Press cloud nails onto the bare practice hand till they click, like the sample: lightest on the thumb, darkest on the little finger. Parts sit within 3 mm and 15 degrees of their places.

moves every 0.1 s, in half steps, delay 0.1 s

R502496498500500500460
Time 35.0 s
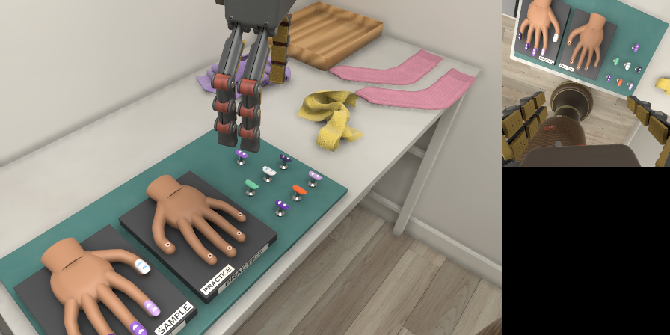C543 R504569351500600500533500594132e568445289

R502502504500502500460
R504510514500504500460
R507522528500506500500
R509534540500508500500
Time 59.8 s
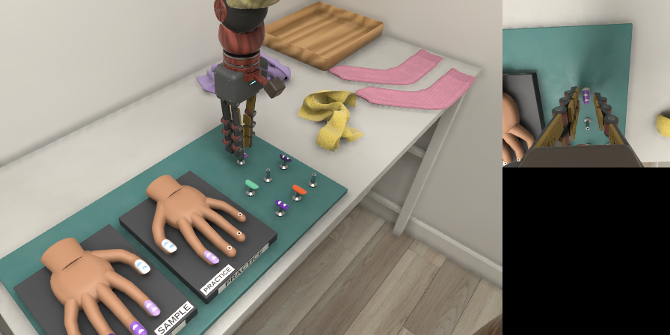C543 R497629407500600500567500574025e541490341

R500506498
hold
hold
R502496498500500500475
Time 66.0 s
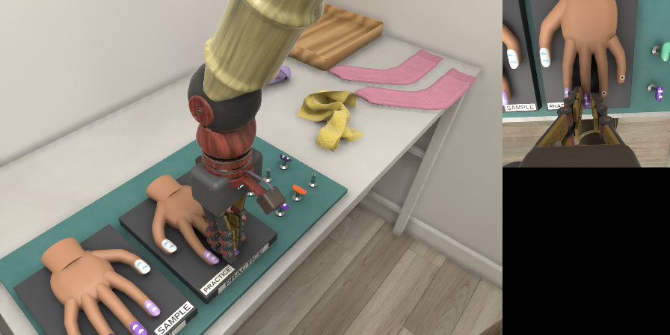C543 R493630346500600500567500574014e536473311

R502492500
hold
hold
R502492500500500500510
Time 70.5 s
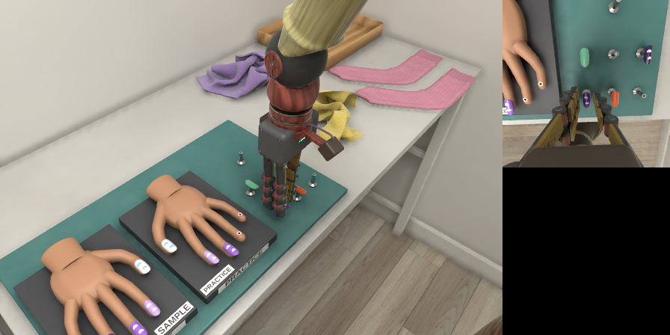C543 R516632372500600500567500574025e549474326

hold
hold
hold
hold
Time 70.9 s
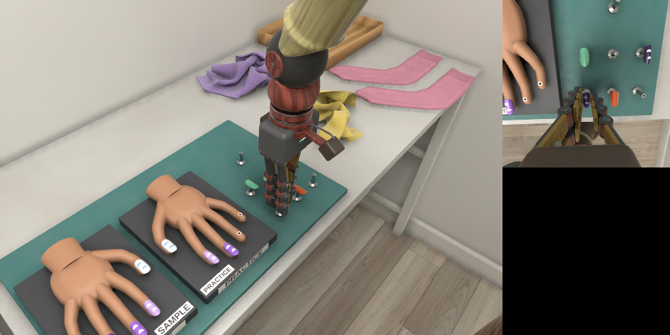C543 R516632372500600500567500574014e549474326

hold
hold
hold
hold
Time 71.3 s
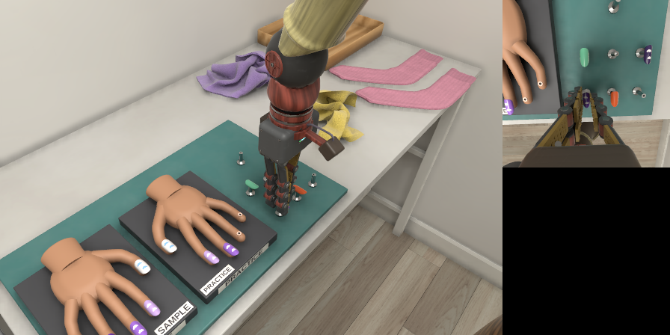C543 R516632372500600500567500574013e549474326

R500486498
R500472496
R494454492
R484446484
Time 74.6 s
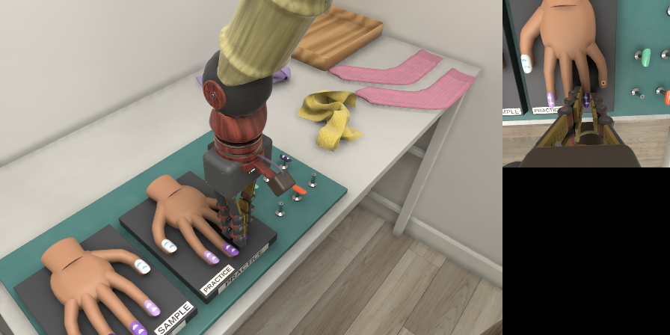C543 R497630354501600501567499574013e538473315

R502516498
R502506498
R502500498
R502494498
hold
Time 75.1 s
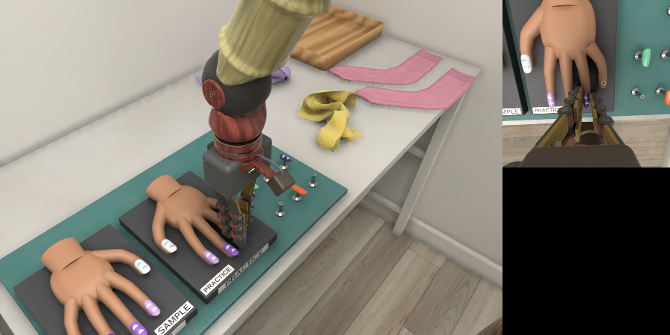C543 R497630354501600500567499574013e539473314

hold
R500494498500500502510
R500494498500500502505
hold
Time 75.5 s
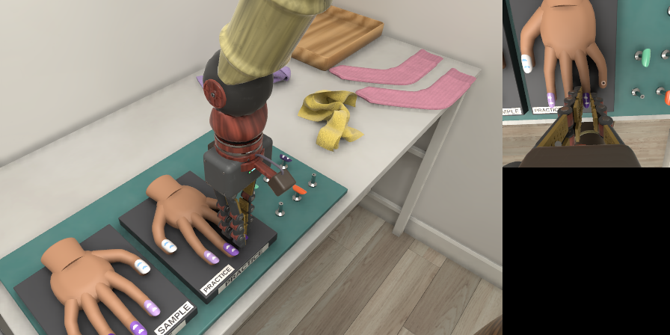C543 R497630354500600500567500574013e539473314

hold
hold
hold
R502490498
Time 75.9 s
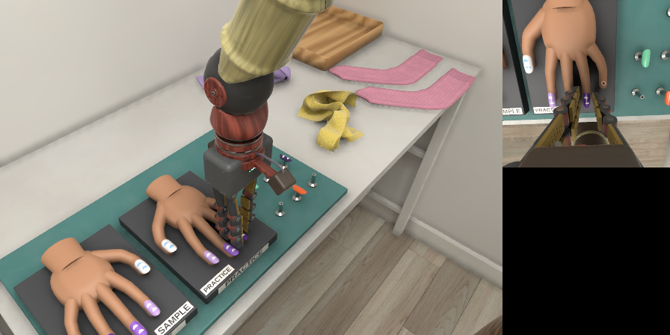C543 R497629354500600500567500574023e540472314

R502478498
R506462508
R515452526500500500510
R525456553500500500507
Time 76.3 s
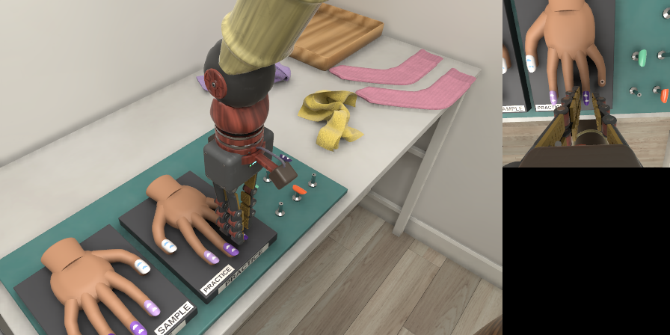C543 R497626354500600500567500574018e541470313

R536472577
R543488595
R547496601
R547498601
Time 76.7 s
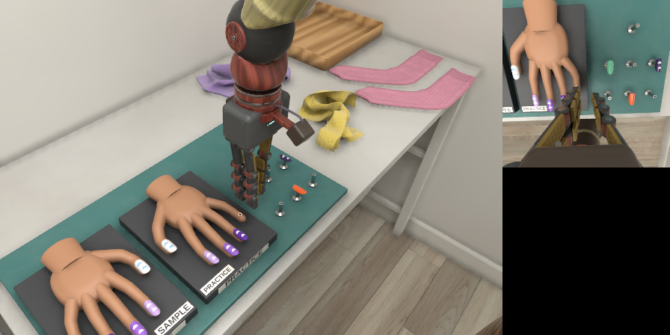C543 R504619369499600500567501574023e547469319

R545496599
R543498593
R540502587
R534510575
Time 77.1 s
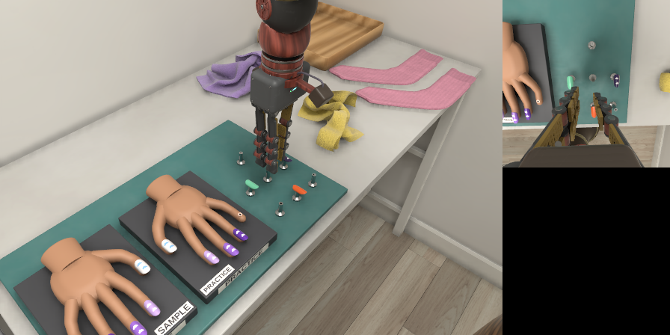C543 R513620390499600499567501574025e552473330

R528518557
R519522537
R510520516
R504512504
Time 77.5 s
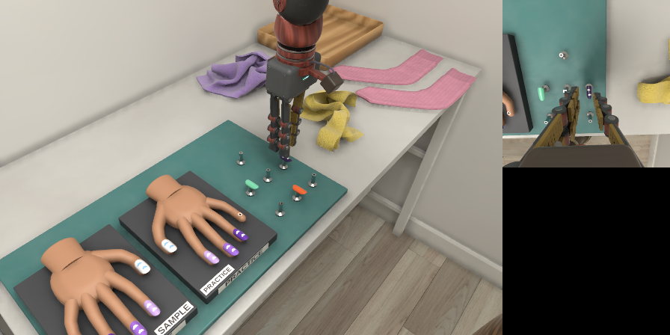C543 R519624403499600499567501574025e554479338

R502506498
hold
hold
hold
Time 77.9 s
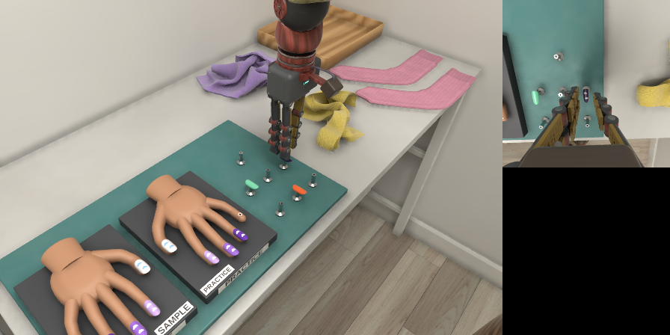C543 R520626404500600500567500574025e554481339

R500506498
R500516496
R500520496
R500514498
R502510498
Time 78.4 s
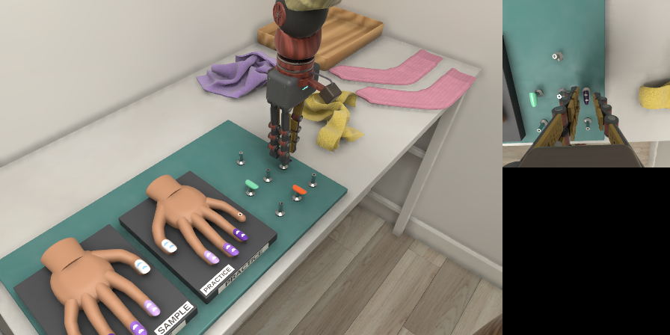C543 R519629404500600500567500574025e553483340

R502506498
R502502498
hold
R500498496500500500475
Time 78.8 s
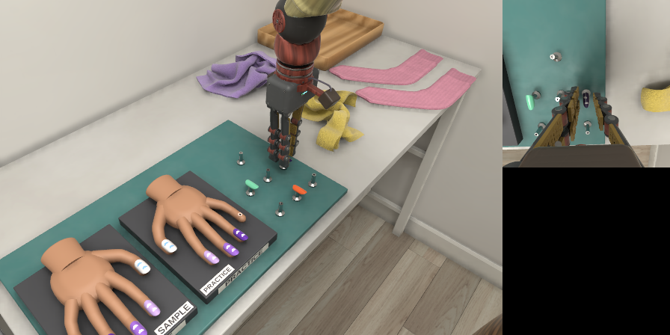C543 R519631404500600500567500574025e552484341

hold
hold
R502494498
hold
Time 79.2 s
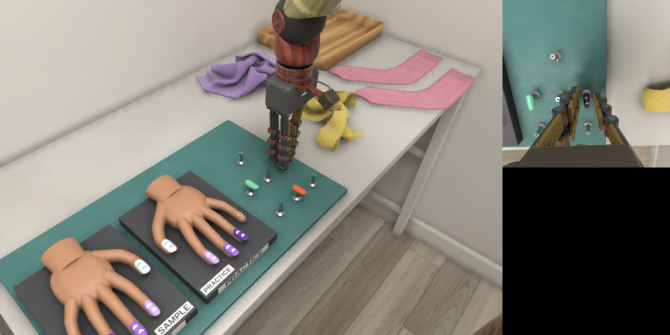C543 R519632404500600500567500574025e552484341

R502496498
hold
hold
hold
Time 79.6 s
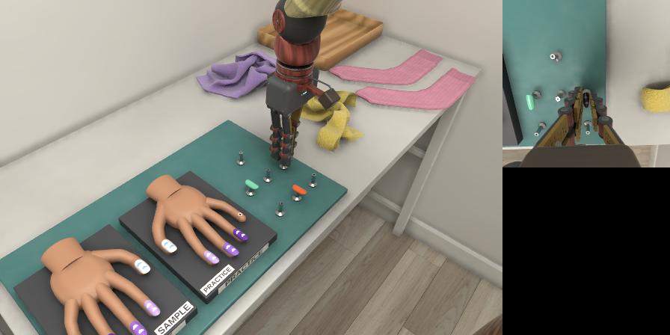C543 R519631404500600500567500574012e552484341

hold
hold
hold
R502484498
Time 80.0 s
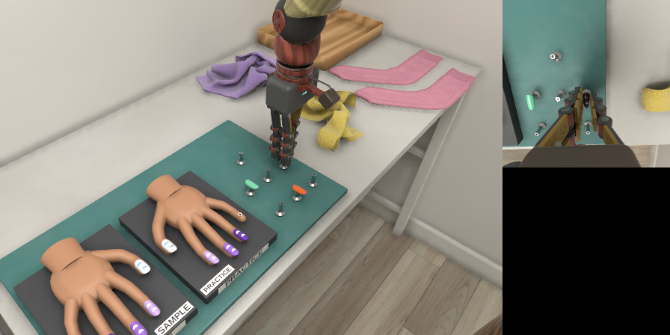C543 R519631404500600500567500574012e552484341

R500468496
R492448486
R483440468
R466448441
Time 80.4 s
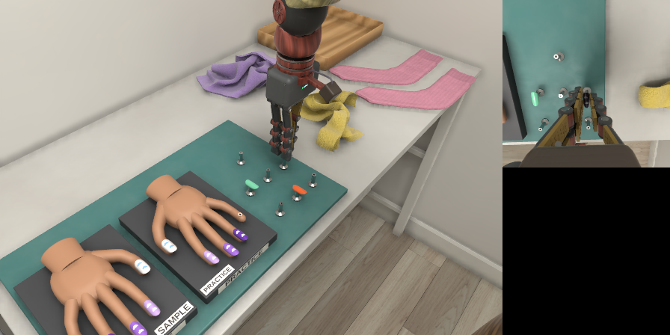C543 R519626403499600500567500574012e553481338

R450466419
R443484406
R441492406
R444498410
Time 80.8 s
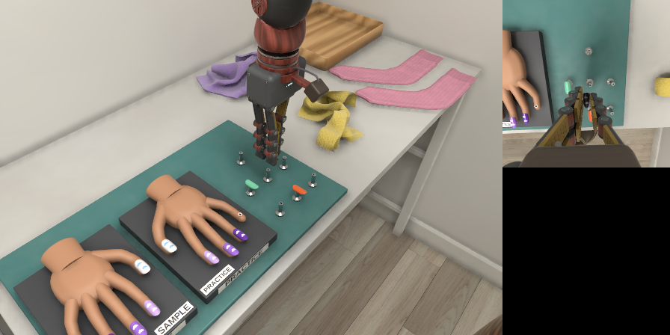C543 R509619388500600501567499574012e550473328

R450496419
R460498431
R467496445
R479498461
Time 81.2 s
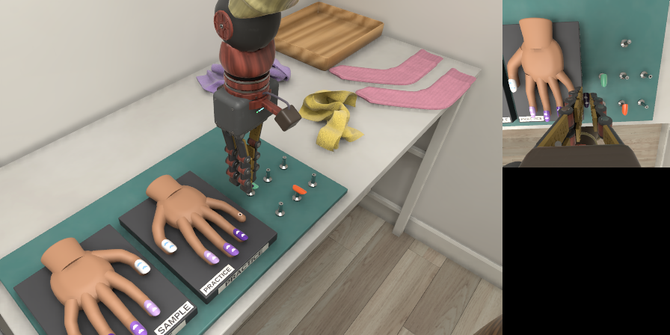C543 R498619372500600501567499574012e544470319

R487496476
R492496488
R498496494
hold
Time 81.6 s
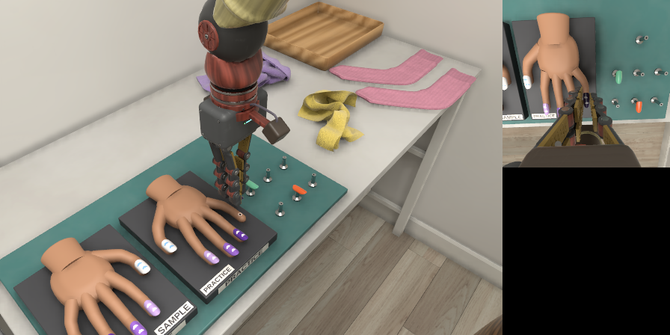C543 R495619366500600500567500574012e543470317

hold
hold
R504506494
R508516490
R510526488
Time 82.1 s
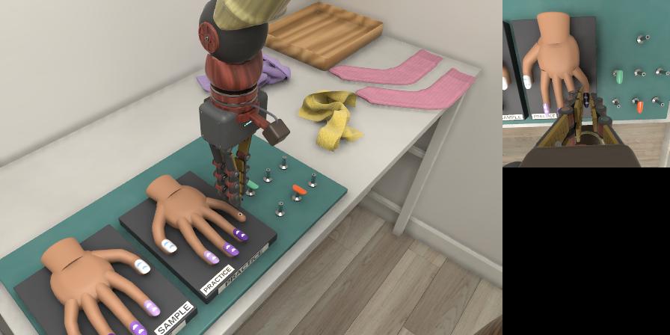C543 R495620366500600500567500574012e543470317

R512526488
R510526490
R508520492
R504514496
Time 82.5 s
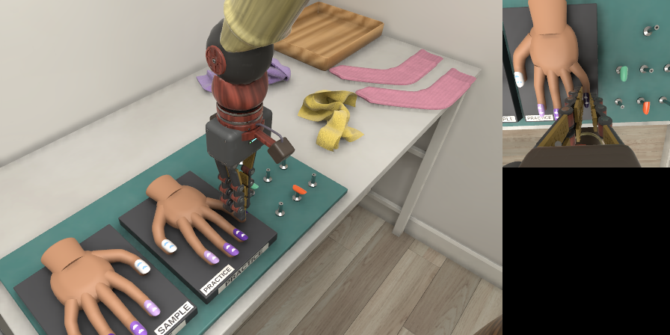C543 R497626364500600500567500574012e541473318

R502508498
R500510498
R500516498
R500522498
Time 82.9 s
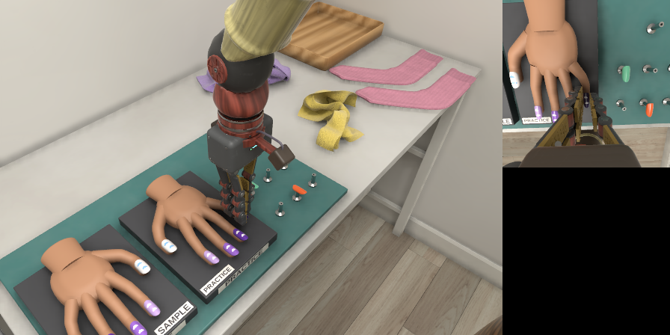C543 R497629364500600500567500574012e540474319

R500528498
R500526498
R500526498
hold
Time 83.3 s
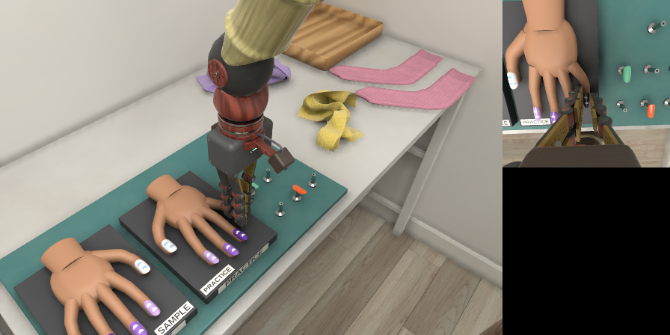C543 R497629364500600500567500574012e539476320

hold
R502516498
R502506498
R502498498
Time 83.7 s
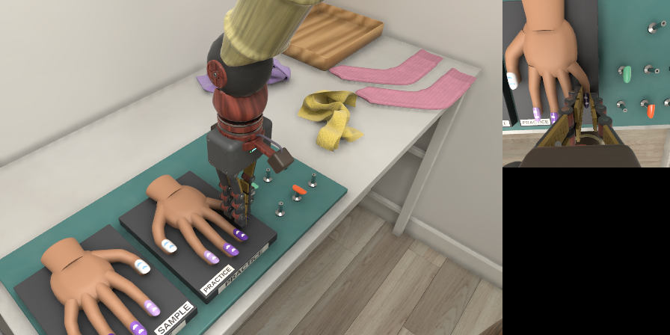C543 R497630364500600500567500574012e539476320

R502494498
R500492498
hold
hold
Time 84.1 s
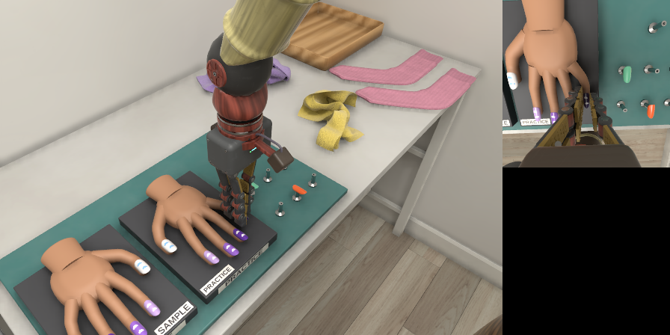C543 R497630364500600500567500574012e540475320

R500492498500500500510
R500492498500500500506
hold
hold
hold
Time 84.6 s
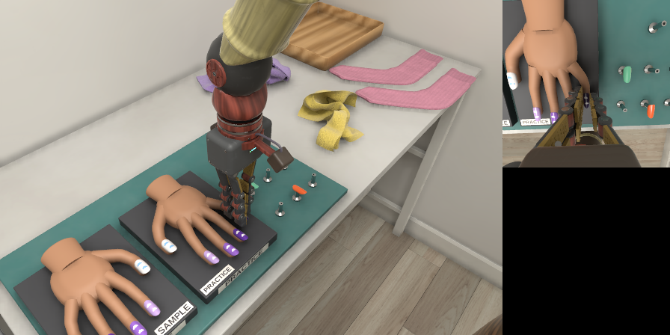C543 R497629364500600500567500574013e540475319

hold
R502492496
R502480498
R502460498500500500532
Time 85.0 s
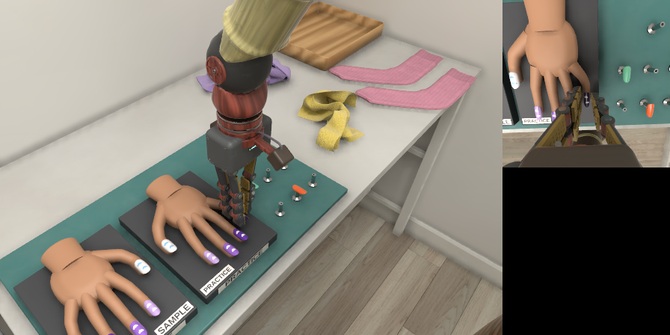C543 R497628364500600500567500574018e540474319

R504442496
R506428494
R508420490
R510424488
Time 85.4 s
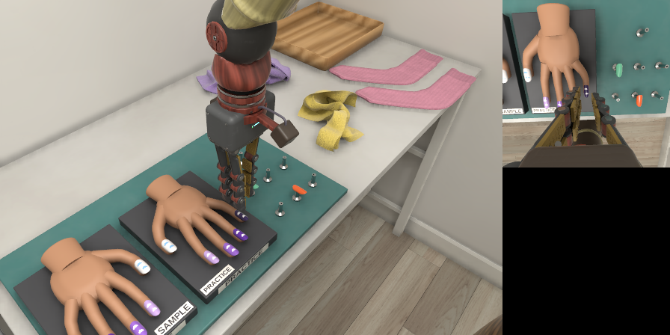C543 R498616363500600500567500574022e544468315

R510436488
R510454490
R508468492
R504480496500500500500
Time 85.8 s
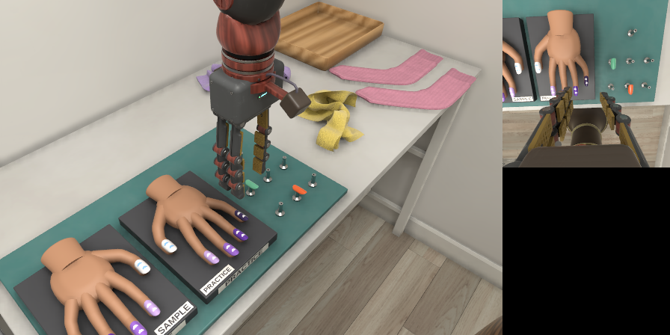C543 R500605361500600500567500574050e550461309

R502488498
hold
hold
hold
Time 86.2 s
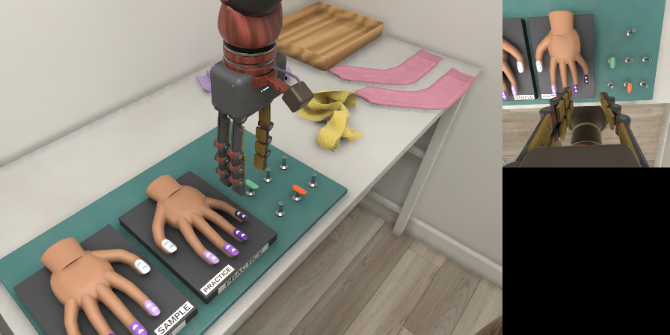C543 R500603361500600500567500574050e552459308

hold
hold
hold
hold
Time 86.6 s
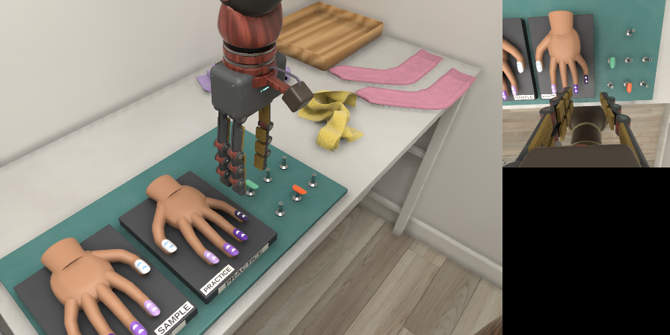C543 R500603361500600500567500574050e552459308

hold
hold
hold
hold
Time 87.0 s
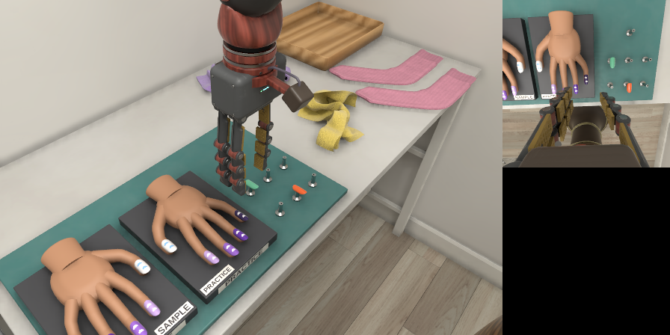C543 R500603361500600500567500574050e552459308

done
